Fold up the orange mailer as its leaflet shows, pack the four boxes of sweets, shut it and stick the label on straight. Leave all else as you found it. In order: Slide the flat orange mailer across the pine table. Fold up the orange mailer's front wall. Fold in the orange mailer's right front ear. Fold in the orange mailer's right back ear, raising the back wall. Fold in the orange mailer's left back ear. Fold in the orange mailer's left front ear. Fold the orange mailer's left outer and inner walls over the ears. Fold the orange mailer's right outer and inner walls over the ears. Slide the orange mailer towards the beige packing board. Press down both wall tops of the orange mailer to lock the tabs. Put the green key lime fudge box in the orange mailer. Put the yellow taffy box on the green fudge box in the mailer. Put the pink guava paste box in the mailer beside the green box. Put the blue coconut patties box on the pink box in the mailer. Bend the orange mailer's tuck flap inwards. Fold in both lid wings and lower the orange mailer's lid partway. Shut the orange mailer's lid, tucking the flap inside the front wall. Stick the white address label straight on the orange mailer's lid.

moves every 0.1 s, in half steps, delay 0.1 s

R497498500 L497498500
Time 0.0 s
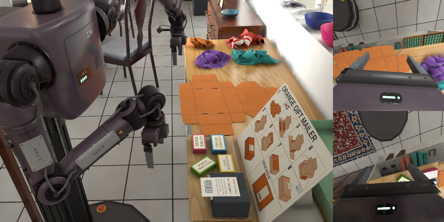C534 R484671439500600500524500597110e415649391 L506664606500600500525500597110e463541565

R499494498 L497492500
R499482498e504482502 L498480497e501486502
R499466498e501464502 L498464497e501470502
R496454498e504456502 L496452498e503460500
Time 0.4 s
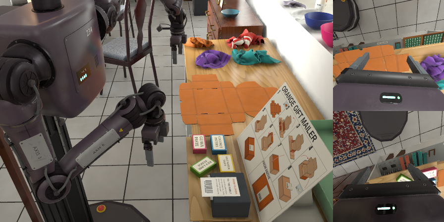C534 R484668439500600500524500597110e415648391 L506661606500600500525500597110e463540565

R496446498e505458504 L496446498e500456497
R499448498e507458503 L497448500e502458499
R499456498e504458502 L497456500e503462500
R497460500e502460503 L499460498e501464502
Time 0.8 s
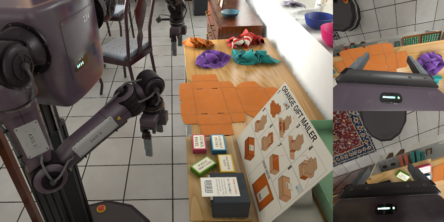C534 R484658439500600500524500597110e416638391 L506651606500600500525500597110e463529565

R497460500e502458503 L499456498e501464502
R497464500e500458500 L496462498e502466503
R498478497e499466498 L496476498e505478504
hold
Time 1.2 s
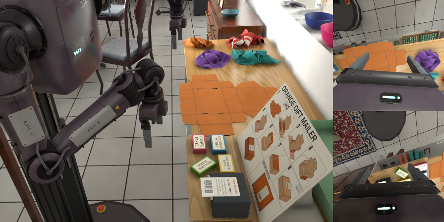C534 R484649439500600500524500597110e415629391 L506642606500600500525500597110e463521565

hold
hold
hold
hold
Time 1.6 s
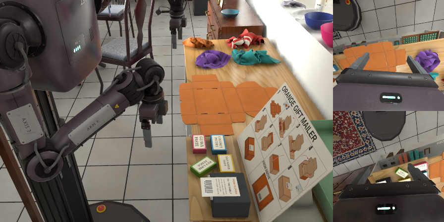C534 R484649439500600500524500597110e415627391 L506642606500600500525500597110e463520565

B500501500
R497498500 B500504501
B500510503
B500515504
B500521505
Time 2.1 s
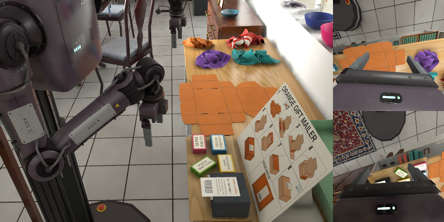C534 R484649441500600500524500597110e416627393 L506642608500600500524500597110e463520568

B501526507
B501531509
B500534510
B500538510
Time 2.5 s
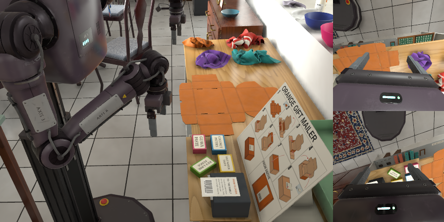C534 R487649452500600500522500597110e420627403 L506642619500600500523500597110e464520579

B501542511
B501546512
B500549513
B500551514
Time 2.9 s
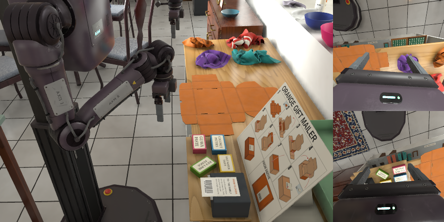C534 R492649474500600500519500598110e426627421 L504642642500600500519500598110e464520599

B500553515
B500555515
B501556515
B501556515
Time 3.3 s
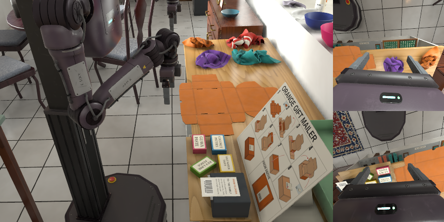C534 R496649500500600500514500599110e433627445 L501642669500600500515500599110e463520624

B500555515
B500555514
B501554514
B501552514
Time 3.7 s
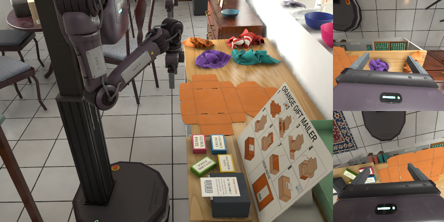C534 R500649528500600500510500600110e439627470 L498642697500600500510500599110e461519650

B500550514
B500547513
B501544512
B501541511
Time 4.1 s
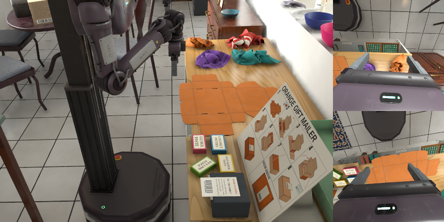C534 R503649554500600500505500600110e444627493 L493642722500600500506500600110e458519673

B500537510
B500532509
B500527507
B500523506
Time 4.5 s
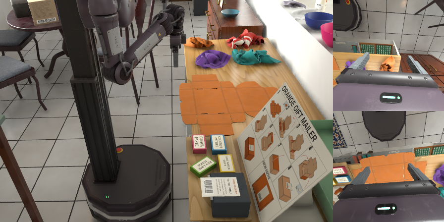C534 R504649573500600499502501600110e447627510 L489642740500600500503500600110e456519691

B500518505
B501512503
B500507502
hold
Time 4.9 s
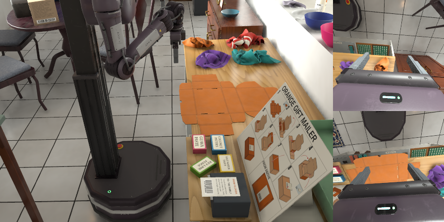C534 R504649582500600499501501600110e448627518 L486642749500600500501500600110e454519699

hold
hold
hold
hold
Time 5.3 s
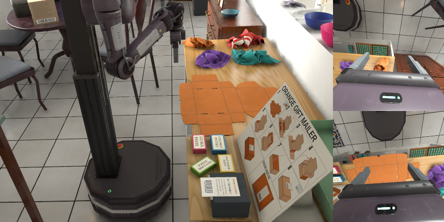C534 R504649582500600500501500600110e448627519 L486642750500600500501500600110e454519700

R531518468500500493460 L525514458499500496460
R562538435500500486460 L551528413500500490460
R572546418501500484460 L562532393502500489460
R572546418501500484500 L563532395500500490500
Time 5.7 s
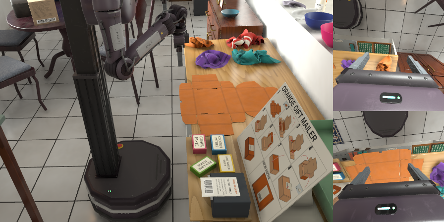C534 R510653576505600499501501600110e447627515 L491646741503600500501500600110e453519700

R573546422500498483500 L563534398499500488500e505526511
R573546427500498483460 L560536402499498488460e509532513
R572546425500500483460 L560536402500498490460
R573546422499500481460 L559534400500500490460
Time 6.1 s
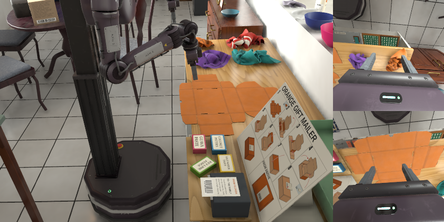C534 R527663558516599500500500600070e443627511 L505653718511599500501500600066e453524702

R573544422499500481460 L561534399499500488460
R573544422500500483460 L561534399499500488463
R570544426501500484500 L559532403500500490500
R568542430501500484500 L555530408500500490500
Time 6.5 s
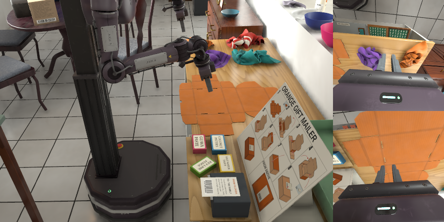C534 R541672544527596500500500600020e441627512 L517660699518598500500500600015e453540707

R567542429500500483500 L555532408500500490500
R572544425500500483500 L559532403500500490500e500662468
R573546422500498483500 L563532395500500490500e523636457
R572544425500498483500 L564534396502500489500
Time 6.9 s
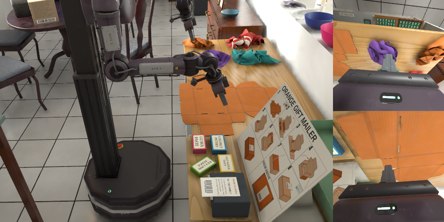C534 R558683526539592500500500600000e447627516 L531669676526597500500500600000e449575705

R549528448501500487500 L561536396501500487500
R518508480 L561534399499498488500
R499498498 L558534401499498488500
L558534401499500488500
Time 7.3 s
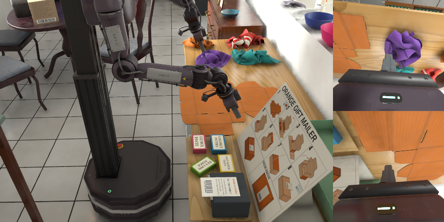C534 R569690515546589501499500600000e453627514 L546677653534594500500500600000e457596692

L559534400499500488500
L562534400502500489500
L562534400502500489500e558532433
L559532403499498488500e559522434
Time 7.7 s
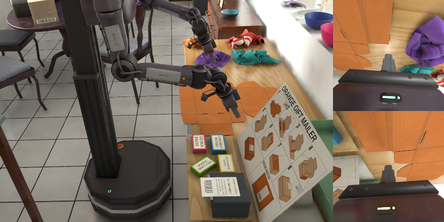C534 R568690515547588500499500600000e453627514 L559685632541591500500500600000e467608678

L537522435499498491500
L511508478
hold
hold
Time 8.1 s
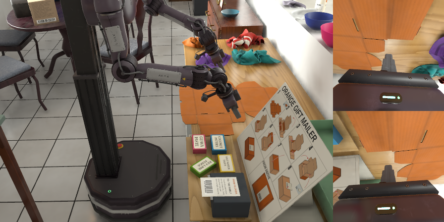C534 R569690515547588501499500600000e453627514 L568690617545589501499500600000e475612668

hold
hold
R500532503 L498532504
R499562506 L495562506
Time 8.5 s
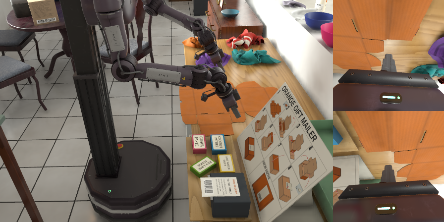C534 R568690515547588500499500600000e453627514 L567690618546589500499500600000e475612668

R498558504 L495558503
R497536500 L498534501
R494516502 L496514498
R500500500500500500505 L497498500
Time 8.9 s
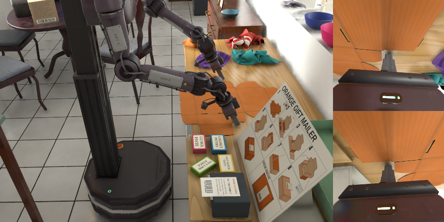C534 R568700516547588500499500600000e455626514 L567701618546589500499500600000e476613665

hold
R500498500
hold
hold
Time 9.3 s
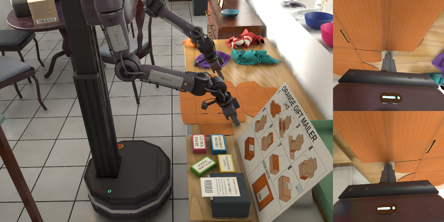C534 R569701516547588500499500600000e456626514 L567701618546589500499500600000e476613665

R486498505 L490498492
R474500511 L479496488
R466498514 L467496491
R461498518500500503500 L463498499501500502500
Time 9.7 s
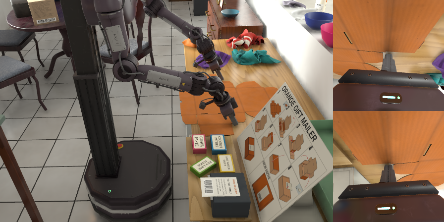C534 R566701517547588500499500600000e453627515 L565701617546589500499500600000e475613666

R455500519499500506500 L455500509502502506500
R451502520500500507500 L453502516500502507500
R448502520500500507500 L451502520500500507500
R448502520500500507500 L451502520500500507500
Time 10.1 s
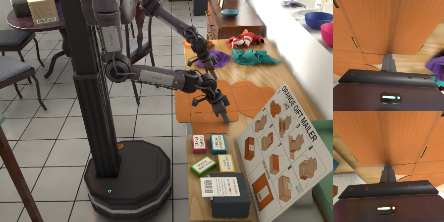C534 R557700521544590500499500600000e445627515 L556700619543590500500500600000e469613670

R454504518 L454502518
R461502515 L461502515
R468504510 L471502511
R479504508 L479502508e495492513
